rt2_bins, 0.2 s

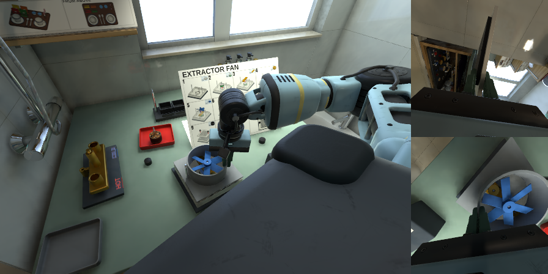R 344 -340 91, -1 0 -100, 67 74 0, 2. L 210 388 23, 87 -50 0, 1 1 100, 16. Base. Head -39 43. Camera 93 -52 556, 57 -46 -69, -63 -78 0

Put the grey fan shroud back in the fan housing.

0 128 128 122 128 128 128 255 128 128 128 128 128 128 255 128 128 128 128 128
